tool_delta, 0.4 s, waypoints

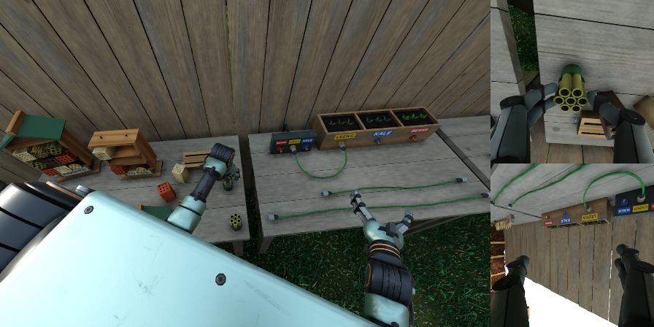R 414 545 214, 45 28 85, -89 7 45, 126, tips 0 -75 146, 12 74 147, -12 74 147. L -86 750 428, -3 99 17, -99 0 -17, 41, tips 0 29 145, 12 -29 146, -12 -30 146. Base. Camera 841, 0 83 56, 100 0 0

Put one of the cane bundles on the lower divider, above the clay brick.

R500500500t500500500i500500500m500500500 L494526451496497501485t500477492i500519495m500520495 B500500500
